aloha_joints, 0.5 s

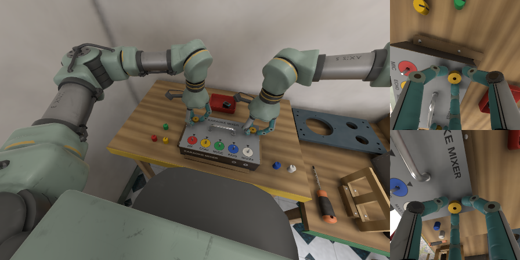R joints 110 26 -115 105 -100 84 -86, 474 -108 74, 0 0 -100, 71 -71 0, 31, tips 0 -23 146, 21 11 147, -20 12 146. L joints 91 31 -88 106 -126 113 84, 473 117 73, 0 0 -100, 71 71 0, 32, tips 0 24 146, 21 -12 146, -21 -12 146. Torso joints 266. Base. Camera 99 19 494, 59 16 -79, 25 -97 0
[1.591, 0.539, -1.530, 1.858, -2.192, 1.969, 1.457, 0.23, 0.000, 0.024, 0.146, 0.021, -0.012, 0.146, -0.021, -0.012, 0.146, 1.927, 0.454, -2.007, 1.838, -1.745, 1.461, -1.507, 0.22, 0.000, -0.023, 0.146, 0.021, 0.011, 0.147, -0.020, 0.012, 0.146, 0.266, 0.000, 0.000, 0.000]

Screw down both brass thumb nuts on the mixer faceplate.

[1.489, 0.525, -1.386, 1.861, -2.357, 2.148, 2.415, 0.17, 0.000, 0.019, 0.146, 0.018, -0.010, 0.146, -0.017, -0.010, 0.146, 1.953, 0.442, -2.048, 1.836, -1.706, 1.419, -2.564, 0.15, 0.000, -0.018, 0.146, 0.015, 0.009, 0.147, -0.016, 0.010, 0.146, 0.266, 0.000, 0.000, 0.000]
